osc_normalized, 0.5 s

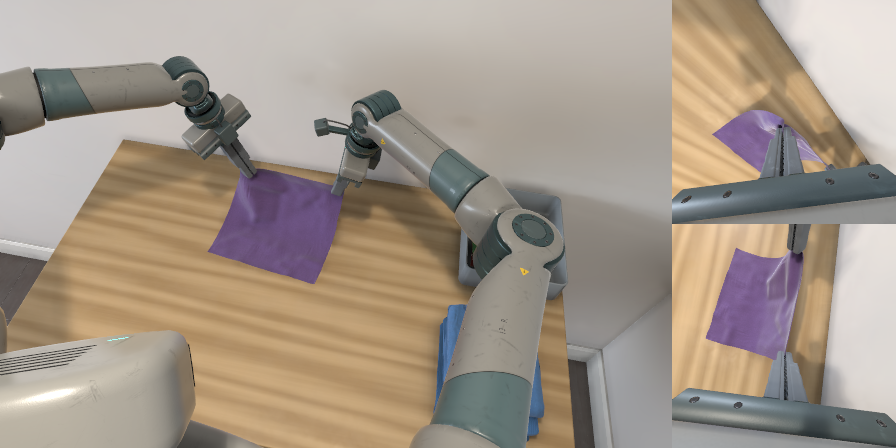R 740 7 112, 9 26 -96, 99 6 11, 2. L 718 205 134, 13 -30 -95, 84 -47 26, 2. Base. Camera 55 -149 961, 57 13 -81, 26 -97 2

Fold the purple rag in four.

[-0.188, 0.018, -0.039, -0.018, -0.129, -0.083, 1.00, -0.126, 0.017, -0.127, 0.013, -0.143, -0.045, 0.93, 0.000, 0.000, 0.000]
